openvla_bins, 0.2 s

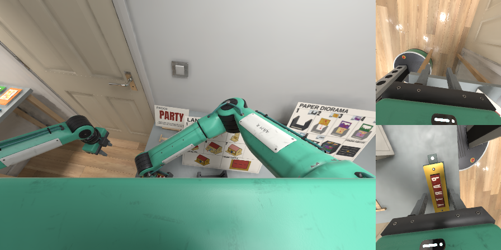R -161 258 728, 0 53 85, -17 84 -52, 57. L -400 120 712, 0 53 85, 18 -83 53, 42. Base. Head 0 58. Camera 812, 0 -53 -85

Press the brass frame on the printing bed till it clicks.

128 128 128 128 128 128 68 128 128 128 128 128 128 97 128 128 128 128 128
